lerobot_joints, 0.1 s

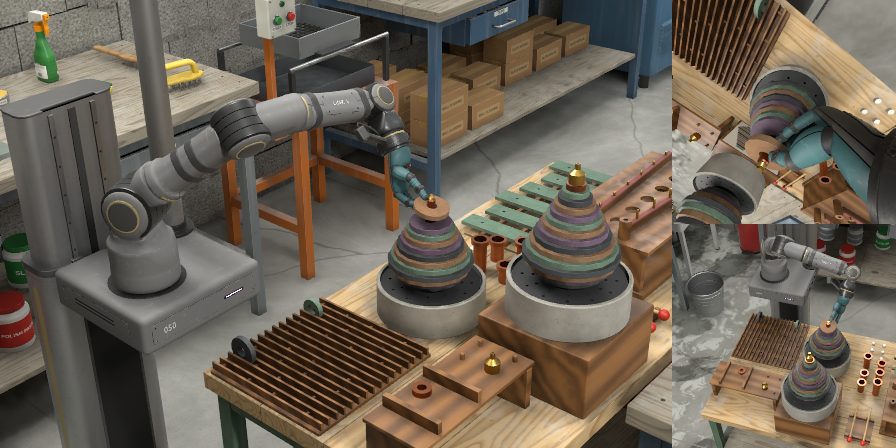R joints -25 50 63 78 -84 87 -75, 429 380 226, 96 -21 -20, -20 5 -98, 6, tips 13 29 105, 18 47 106, 4 48 105. Torso joints 579. Base. Camera 1501 -949 1089, -62 63 -47, 73 68 -4
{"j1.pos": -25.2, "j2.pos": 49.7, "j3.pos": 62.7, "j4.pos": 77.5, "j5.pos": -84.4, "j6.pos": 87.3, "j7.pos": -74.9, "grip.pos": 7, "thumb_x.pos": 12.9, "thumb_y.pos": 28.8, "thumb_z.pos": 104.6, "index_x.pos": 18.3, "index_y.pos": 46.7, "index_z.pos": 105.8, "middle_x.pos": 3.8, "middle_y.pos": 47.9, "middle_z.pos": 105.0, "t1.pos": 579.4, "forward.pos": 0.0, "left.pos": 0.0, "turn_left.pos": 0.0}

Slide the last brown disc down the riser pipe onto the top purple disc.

{"j1.pos": -22.4, "j2.pos": 51.3, "j3.pos": 66.5, "j4.pos": 72.8, "j5.pos": -77.3, "j6.pos": 87.1, "j7.pos": -80.6, "grip.pos": 0, "thumb_x.pos": 14.6, "thumb_y.pos": 47.2, "thumb_z.pos": 97.4, "index_x.pos": 16.8, "index_y.pos": 34.4, "index_z.pos": 100.7, "middle_x.pos": 3.6, "middle_y.pos": 42.4, "middle_z.pos": 102.6, "t1.pos": 579.5, "forward.pos": 0.1, "left.pos": -0.1, "turn_left.pos": 0.0}
